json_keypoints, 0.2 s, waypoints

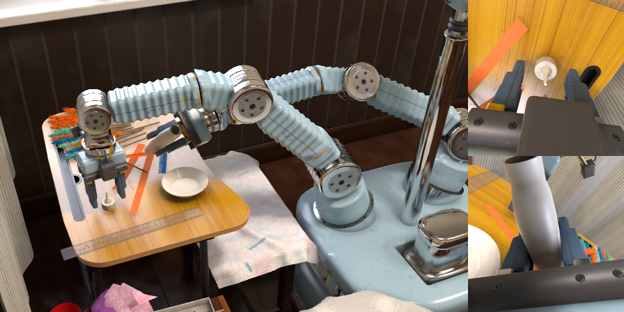R 184 618 94, -15 97 -17, 70 23 68, 34. L 115 756 31, 0 0 -100, -16 99 0, 55. Camera -909 877 894, 74 -31 -60, -38 -93 1
{"right": {"points": [202.7, 500.7, 113.7, 165.3, 611.5, 75.4, 203.0, 623.7, 112.1]}, "left": {"points": [114.9, 755.9, 151.3, 108.8, 792.8, 31.2, 120.8, 718.8, 31.3]}}

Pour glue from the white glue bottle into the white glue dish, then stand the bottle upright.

{"right": {"points": [203.9, 503.5, 109.2, 167.4, 613.8, 70.2, 195.6, 625.8, 110.0]}, "left": {"points": [107.4, 755.8, 196.3, 101.3, 797.9, 78.0, 113.2, 723.9, 74.8]}}
